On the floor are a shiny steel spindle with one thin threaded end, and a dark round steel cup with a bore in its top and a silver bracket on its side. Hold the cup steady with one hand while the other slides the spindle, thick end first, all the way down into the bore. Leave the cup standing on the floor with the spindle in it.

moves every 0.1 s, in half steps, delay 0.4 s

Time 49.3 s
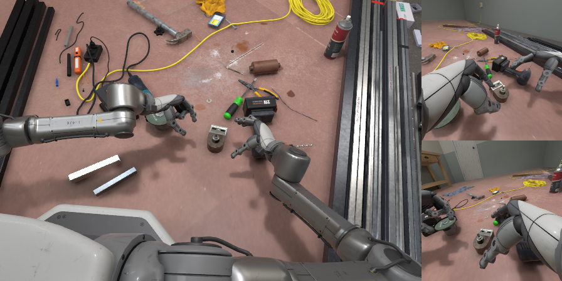C559 R527701376431568524522489597104t509490633i525612635m507613636r489613631e583640262 L488694383551580469449499414027t514479634i516420635m507453580r489456571e366653344

hold
R498500499
hold
hold
hold
hold
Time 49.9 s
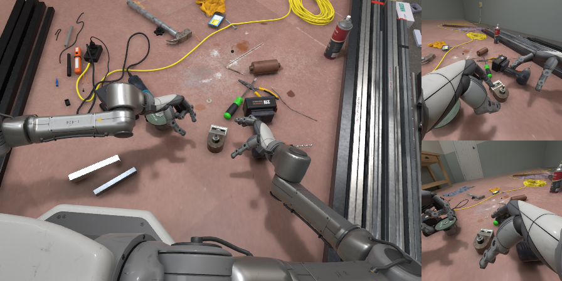C559 R527701376431568524522489597104t509490633i525612635m507613636r489613631e583641262 L488694383551580469449499414027t514479634i516420635m507453580r489456571e366653344

hold
hold
hold
hold
hold
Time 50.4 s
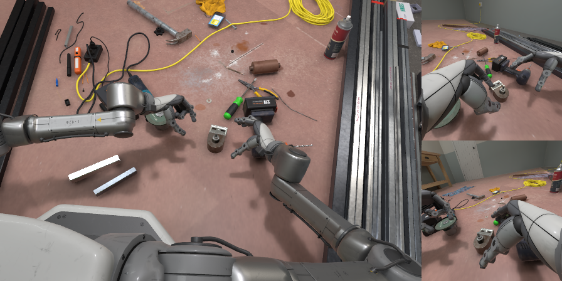C559 R527701376431568524522489597104t509490633i525612635m507613636r489613631e583641262 L488694383551580469449499414027t514479634i516420635m507453580r489456571e366653344

hold
hold
hold
hold
hold
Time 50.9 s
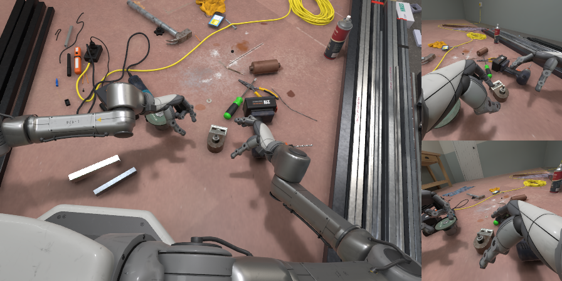C559 R527701376431568524522489597104t509490633i525612635m507613636r489613631e583641262 L488694383551580469449499414027t514479634i516420635m507453580r489456571e366653344

done
